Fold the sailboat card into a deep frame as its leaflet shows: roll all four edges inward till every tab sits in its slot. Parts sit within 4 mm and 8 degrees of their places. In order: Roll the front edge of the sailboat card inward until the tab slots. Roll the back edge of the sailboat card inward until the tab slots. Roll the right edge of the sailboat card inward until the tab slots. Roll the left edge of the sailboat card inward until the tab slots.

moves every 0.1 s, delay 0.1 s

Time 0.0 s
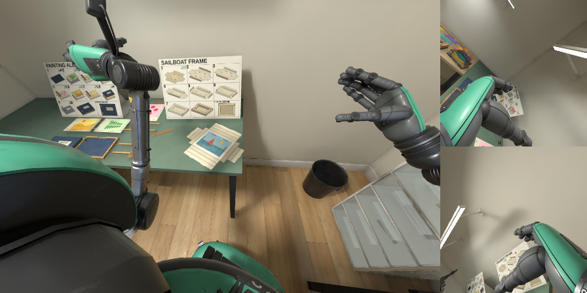C549 R562547322408493538538462584096t515488623i521606624m504606625r487607622l472604602e580598209 L415526362473498596596503527096t515512623i521394624m504394625r487393622l472396602e434601282 E528543

hold
B499503505
B496512517
B492523532
B488533544
R493498501 B485538552
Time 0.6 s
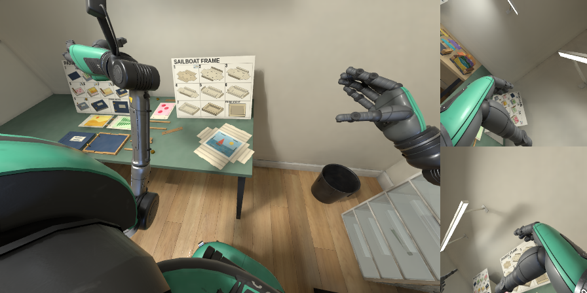C549 R561548322408493538538462584096t515488623i521606624m504606625r487607622l472604602e580598207 L415525362473498596596504528096t515512623i521394624m504394625r487393622l472396602e435601283 E528543

L496501500 B485540555
B486537551
B489530542
B493520529
B497509513
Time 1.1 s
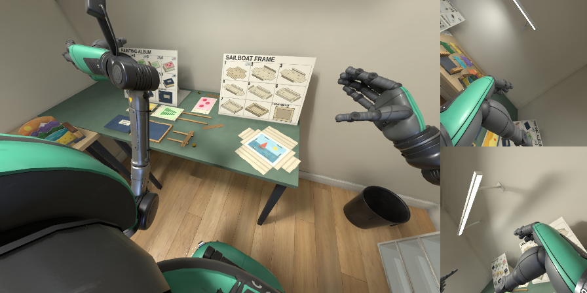C549 R562547322408494538537462584096t515488623i521606624m504606625r487607622l472604602e582598208 L415526362473498596596503527096t515512623i521394624m504394625r487393622l472396602e437601282 E528543

hold
hold
hold
hold
hold
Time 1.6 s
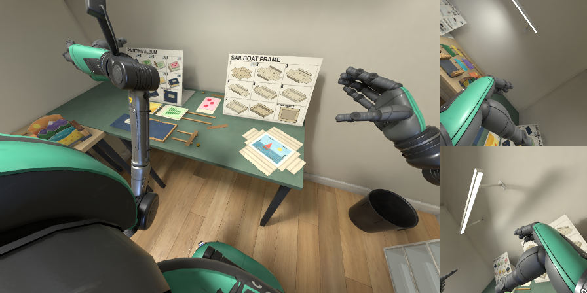C549 R562547322408493538538462584096t515488623i521606624m504606625r487607622l472604602e579598209 L415526362473498596596503527096t515512623i521394624m504394625r487393622l472396602e433601282 E528543

hold
hold
R501501500 L501500500e506502500
R500506500e492510504 L500505501e540512497
R500514501e487521507 L500513501e573520495
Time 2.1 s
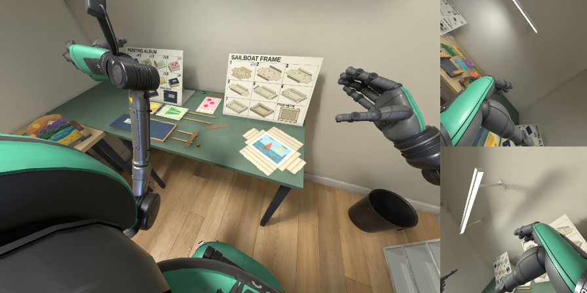C549 R562547322408493538538462584096t515488623i521606624m504606625r487607622l472604602e579598209 L415526362473498596596503527096t515512623i521394624m504394625r487393622l472396602e435601282 E528543

R501520501e488527508 L501518501e583519496
R502517501e491525507 L501516500e577510498
R500507499e493517506 L500507498e567496498
Re495506504 L498500497e546489498
R498497498 L498498497e520492497
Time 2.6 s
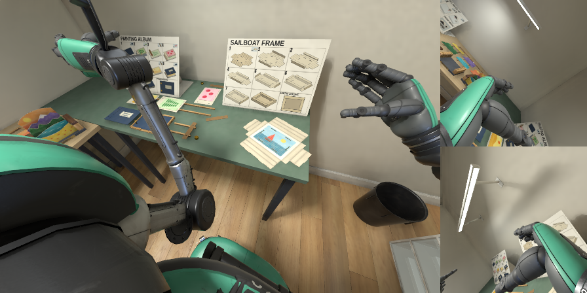C551 R560546318408493538538462585096t515488623i521606624m504606625r487607622l472604602e572600209 L413524358473499596596504527096t515512623i521394624m504394625r487393622l472396602e471598276 E528543

Le505497498
hold
hold
E491499
E468498
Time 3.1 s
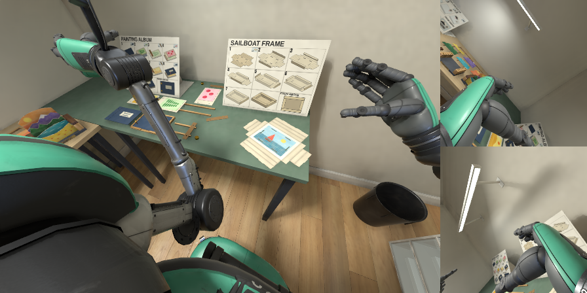C551 R559546319408493538537462585096t515488623i521606624m504606625r487607622l472604602e571601210 L413524358472498596596503528096t515512623i521394624m504394625r487393622l472396602e476596276 E528543

E437496
E413494
E407494
E424495
E454497
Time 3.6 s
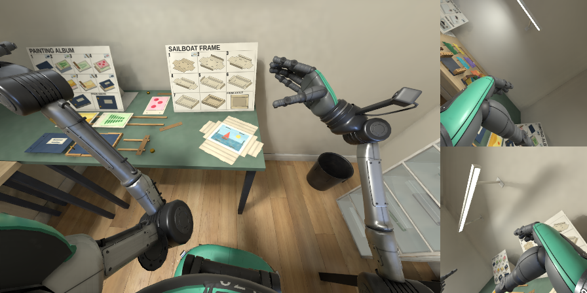C551 R524546335400493503505462592096t515488623i521606624m504606625r487607622l472604602e574601237 L373525321440498580580503560096t515512623i521394624m504394625r487393622l472396602e461596266 E507541

hold
hold
hold
hold
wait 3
R497501499500500499500
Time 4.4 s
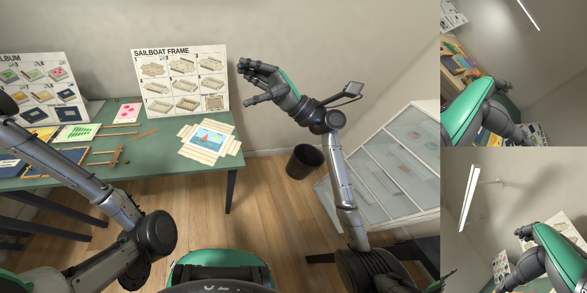C551 R512546337401493492495462592096t515488623i521606624m504606625r487607622l472604602e572601246 L363525306432498573573503568096t515512623i521394624m504394625r487393622l472396602e457596262 E501541

R490504498499498496500
R481508497499497493500e501498505
R474512495499496489500e500497507
R468516493498495486500e502496509
R465521492498495483500e505495511
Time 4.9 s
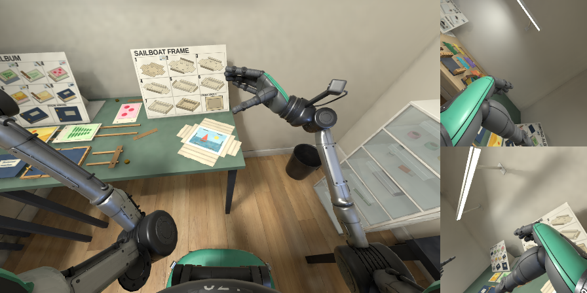C551 R503551335401506487486465592096t515488623i521606624m504606625r487607622l472604602e572600247 L363525306432498573573503568096t515512623i521394624m504394625r487393622l472396602e457596262 E501541

R463527490498496480500e505494512
R462532489498497477500
R464536488499498475500
R469541488500500473500e507490515
R475543489501502472500e509488516
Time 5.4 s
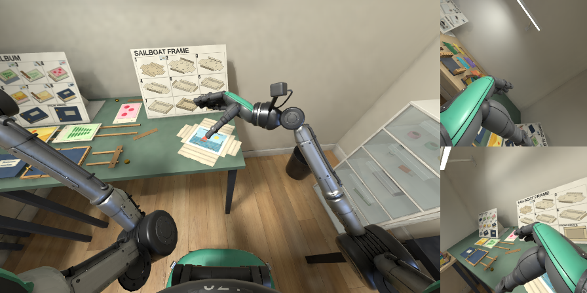C551 R484570330412544480468478592096t515488623i521606624m504606625r487607622l472604602e575597254 L363525306432498573573503568096t515512623i521394624m504394625r487393622l472396602e457596262 E501541

R482544492503504471500e509487516
R490544495506507472500e508487515
R497541497509509473500e509487514
R503536500511510475500e509486514
R508530503513511477500e509485514
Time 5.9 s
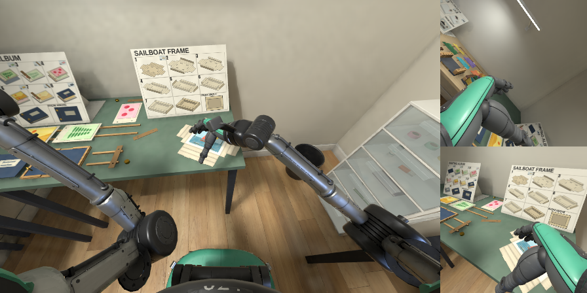C551 R479595327444583495471486595096t515488623i521606624m504606625r487607622l472604602e580590262 L363525306432498573573503568096t515512623i521394624m504394625r487393622l472396602e457596262 E501541

R512524504516511480500e509486513
R514517505518511483500e509486511
R515510506519510487500e509486510
R514504505520508490500e509486508
R514501502520507492500e508487507
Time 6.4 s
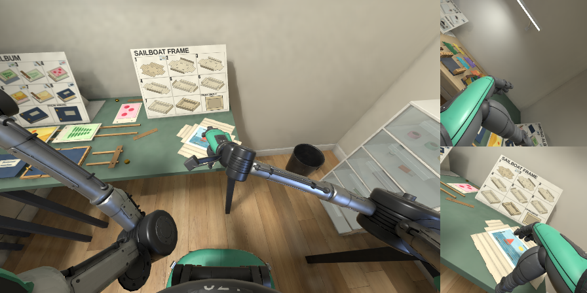C551 R487605331475591532482463591096t515488623i521606624m504606625r487607622l472604602e585583268 L363525306432498573573503568096t515512623i521394624m504394625r487393622l472396602e457596262 E501541

R512496500519505494500e507488506
R510494499517503497500e507489505
R508493498515502499500e506491504
R507493497514501499500e505492503
R505494496511500500500e504493503
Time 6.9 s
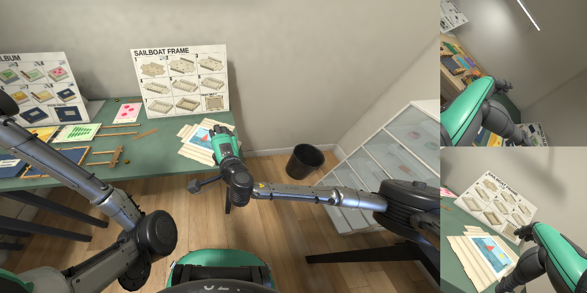C551 R493602332485577561485437576096t515488623i521606624m504606625r487607622l472604602e589576271 L363525306432498573573503568096t515512623i521394624m504394625r487393622l472396602e457596262 E501541

R503495496508500500500e503494502
R502497498506500500500e502496501
R501498499
hold
hold
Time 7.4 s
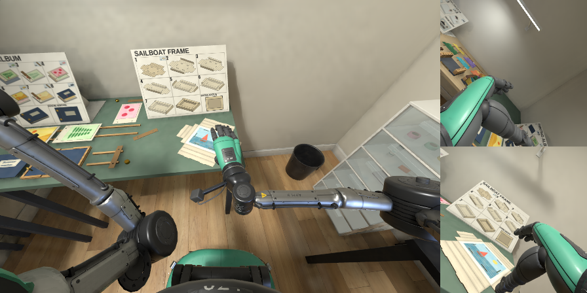C551 R494600331485570570485428568096t515488623i521606624m504606625r487607622l472604602e590574272 L363525306432498573573503568096t515512623i521394624m504394625r487393622l472396602e457596262 E501541

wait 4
R499499499
hold
hold
hold
L501499501
L504497507497502503500
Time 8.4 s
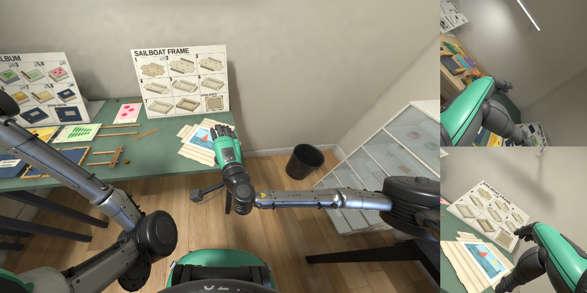C551 R494600331485570570485428568096t515488623i521606624m504606625r487607622l472604602e590574272 L364525306432498573573503568096t515512623i521394624m504394625r487393622l472396602e457596261 E501541

L509494517492504507500
L517490528487506511500
L526488538481508516500
L536489548476510522500
L548493557472511527500
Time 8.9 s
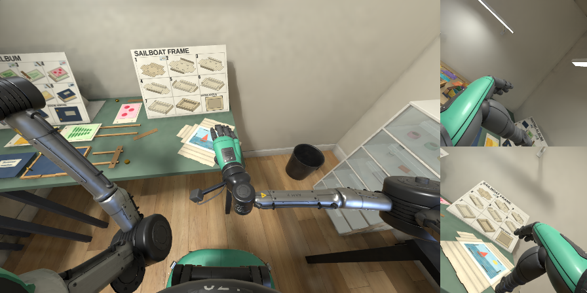C551 R494600331485570570485428568096t515488623i521606624m504606625r487607622l472604602e590574272 L373521321440504580576533556096t515512623i521394624m504394625r487393622l472396602e454598260 E501541

L561499563469512532500
L574509566466513538500
L588522565466514544500
L600537561468516547500
L611550553471520548500
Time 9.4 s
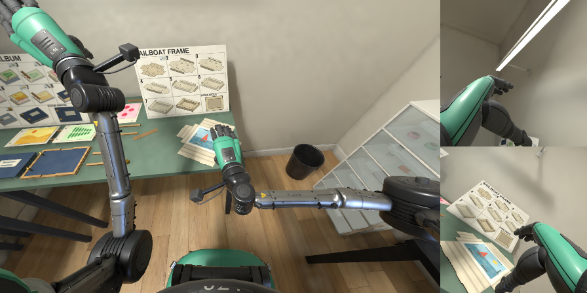C551 R494600331485570570485428568096t515488623i521606624m504606625r487607622l472604602e590574272 L412526355451517585536593502096t515512623i521394624m504394625r487393622l472396602e443602255 E501541

L618560542476525545500
L621566528482530539500e468497500
L619567513487536531500e464492509
L609565500489541521500e460485517
L590563491488544511500e456477523
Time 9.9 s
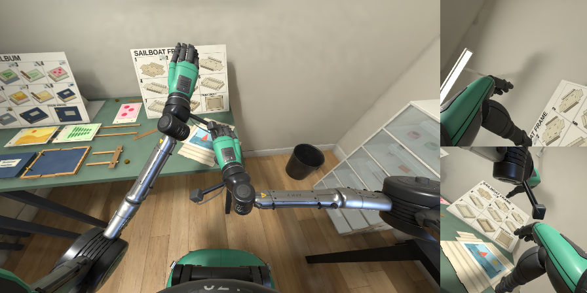C551 R494599331485570570485428568096t515488623i521606624m504606625r487607622l472604602e590574272 L476558372484522596457586473096t515512623i521394624m504394625r487393622l472396602e429601254 E501541

L562562486483542504500e452468527
R500500500 L531560486478537499500e450462526
L502555489475529497500
L480549492473521496500
L465540495473514496500
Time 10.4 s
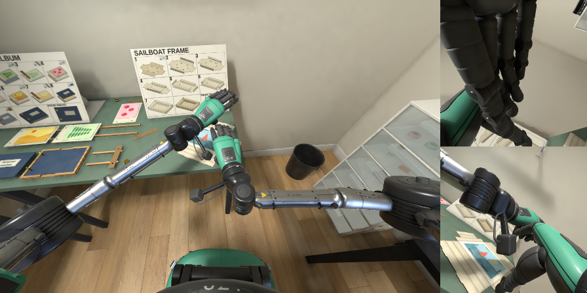C551 R494599331485570570485428568096t515488623i521606624m504606625r487607622l472604602e590574272 L499590365541552575439577480096t515512623i521394624m504394625r487393622l472396602e406586265 E501541

L456532497475509497500
L453525498479505497500
L456518498482502497500
L464512499486500497500
L473507500490499498500
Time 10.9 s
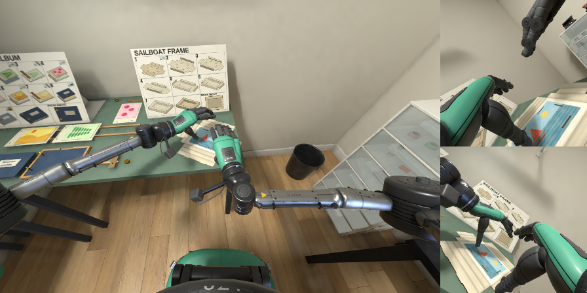C551 R494599331485570570485428568096t515488623i521606624m504606625r487607622l472604602e590574272 L478606363553572545441569459096t515512623i521394624m504394625r487393622l472396602e391568267 E501541

L484504499494499499500
hold
hold
hold
hold
hold
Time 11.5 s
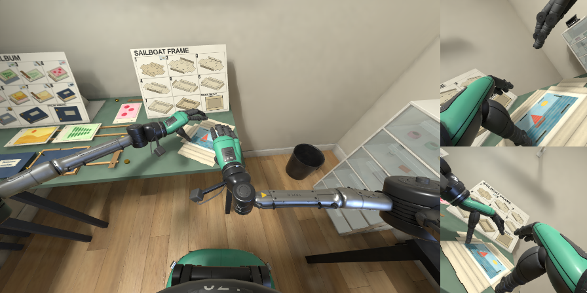C551 R494599331485570570485428568096t515488623i521606624m504606625r487607622l472604602e590574272 L472607362554574540442567453096t515512623i521394624m504394625r487393622l472396602e387564266 E501541

Lt514491502i501494498m500497500
Lt545464498i502482491m500486497r499494498l499499499
Lt559434481i504473484m500477494r498484493l497496498
Lt540415461i505470477m500466485r496469483l492489492
Lt501419454i503481484m500472484r497476485l490481483
Lt480447468m500479484r497481484l492487488
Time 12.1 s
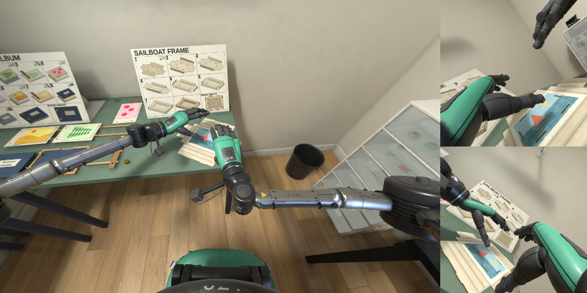C551 R494599331485570570485428568096t515488623i521606624m504606625r487607622l472604602e590574272 L472607362554574540442567453067t577450607i525368609m504368619r485375614l469392600e387564266 E501541

Lt481477487i500499498
Lt491497501i497509509m500502502r499495495l498500499
Lt496512509i491536523m500535520r500519514l500506505
Lt490526513i491567526m500586511r503565520l504537516
Lt479538508i495575515m502595474r507596489l513570499
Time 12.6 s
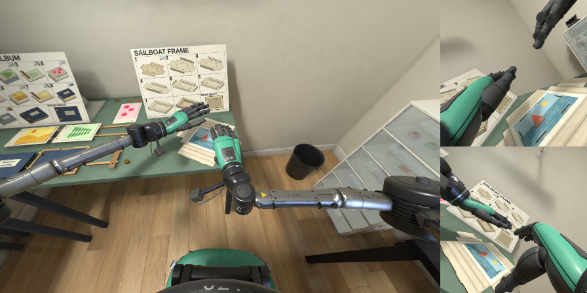C551 R494599331485570570485428568096t515488623i521606624m504606625r487607622l472604602e590574272 L472607362554574540442567453022t558402580i522371612m504359613r483361603l461383592e387564266 E501541

Lt468544496i500558500m503565450r507577453l515570467
Lt476532493i501529496r505536453l506540458
Lt485519494l505509470
Lt494504497i500504499m500501496r500501493l503500492
R500501502t500502501i500498501m500498500r500498500l500499501 L500500500t498501499i500502499r500500495l501500495
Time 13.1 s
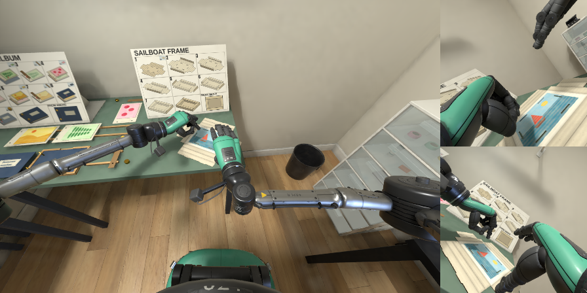C551 R494599331485570570485428568096t515488623i521606624m504606625r487607622l472604602e590574272 L472607362554574540442567453000t524454582i517450625m506456576r490460571l476461564e387564266 E501541

R498506514t500505501i500495501m500495500r500495500l500497502 L502505502499499501500t498501499
R495513528t500504501m500495500r500495500 L504511505498497501500
R494516534t500506501i500494500m500495500r500495500l500497501e487500509 L505514506498497501500i500498501
R494516531t500505500i500495500m500495500r500495500l500497502e487499509 L504514505498497501500i500498501
R495514525501500500500t500503501i500499500m500499500l500497502e488501507 L503512504498497501500
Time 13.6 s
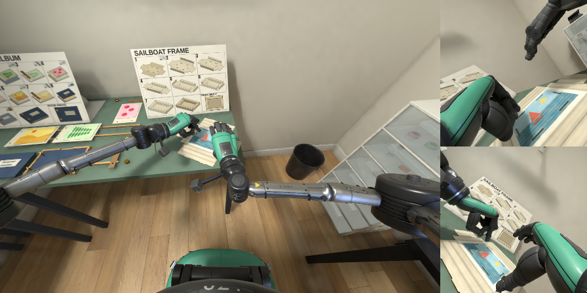C551 R493604341485570570485428568092t515493624i521599625m504601625r488601622l472601604e587575274 L473611364552576540443565450000t521456580i517454624m506456574r490460566l477461559e390566268 E501541

R496513520t500512501i500495501m500497500e490503505 L503512502
R497512514t500502500i500498500m500499500l500501499e492503503 L502512501499499501500
R498510509t500509500i500494500m500497500l500499500 L502511501
R499510503t500495499i500502500m500499500 L501510501500499500500
R500509500t500495499i500503500 L501508499
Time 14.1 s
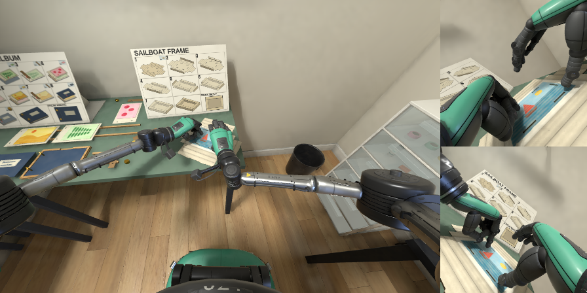C551 R491611351485569571485428568078t515502625i521593626m504597625r488597622l472596606e582576277 L474618365549578540444563447000t521456580i517452625m506456574r490460566l477461559e393569269 E501541

R500505499 L500504500
Rt500492499 Li500501500
Rt500490499
Rt500489499
Rt500487498 L499502500
R502503498t500486498 L499502498499502501500
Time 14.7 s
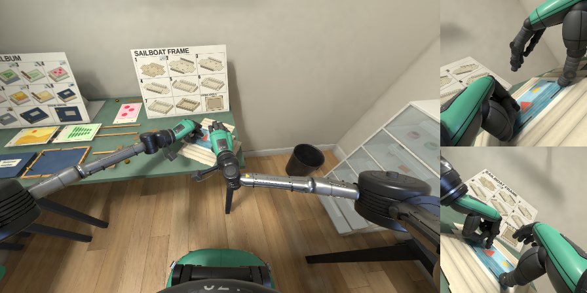C551 R491612352485569571485428567077t515504625i521596626m504596625r488597622l473593608e581577277 L475620366549577540444563446000t521456580i517452625m506456574r490460566l477461559e394571269 E501541

R504502496500499500500t500485497 L499502495498505501500
R506502493500498500500t500484497 L499502490498508501500i500502499
R508503491500498500500t499484496 L499502486497510502500
R510503489499497500500t498484496 L499502483496513502500
R512504488499496500500t497484496 L498502481495516503500i500501500
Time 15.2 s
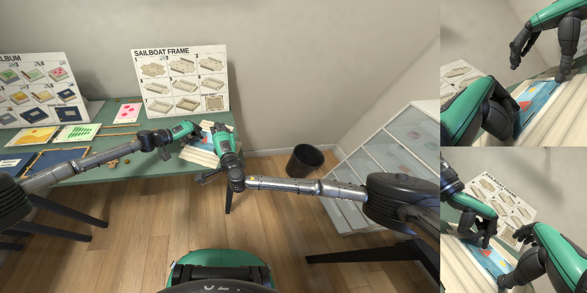C551 R493612349483569571484427567081t517500625i521596626m504596625r488597622l473593608e584576275 L475620361552579531437561452000t521456580i517452625m506456574r490460566l477461559e392567270 E501541

R512504488500496499500 L499502479495517504500
R512504489500497499500t496485497 L499502479495517504500
R511504490500497499500t495485496e513494495 L499502480495516503500i500503499
R509505492499497499500 L500502483496513503500i500505498
R507505494t494486496 L501502487
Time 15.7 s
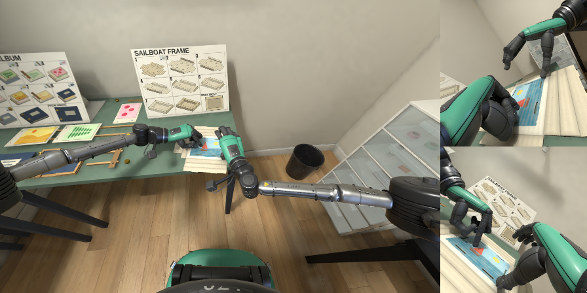C551 R498611343478569569480427566083t517498625i521596626m504596625r488597622l473594608e592573271 L474620350554584510422554469000t521456580i517450625m506456574r490460566l477461559e392560274 E501541

R505504496500499500500t494486496 L501502490499503501500i501506498
R504499496t495487496 L500502494i500503499
R502494497500499499500t497495498i500499500m500498500r500498500l500497501
R501494495500500499500t500508500i500493500m500492500r500492500l500491502 Li501505498
R500496492t502518502i500489500m500488500r500488500l500487501 Li501506498
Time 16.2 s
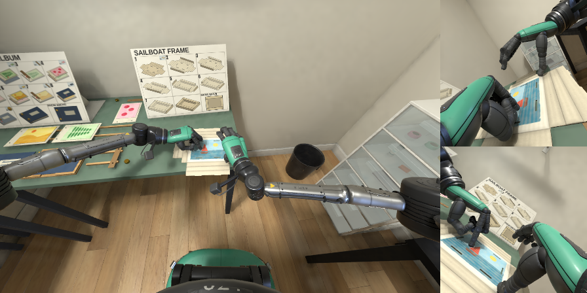C551 R500610341477569568478428566089t513491622i521595626m504595625r488596622l473590609e595571270 L475620346553584507420553472000t521456580i517451625m506456574r490460566l477461559e391559274 E501541

R498499485500502500500t502517502i500489500m500488500r500488500l499491500 Li500505498
R496499480500503500500t501513501i500490500m500488500r500488500
R494500474499505500500t500511500i500489500m500488500r500488500l499493499e494508498 Li501505498
R494500469499506500500t500509500i500489500m500488500r500488500l500490500e492510498 L499503499i501506498
R492501464499506499500t500509500i500488500m500489500r500489500l500496500e489515495
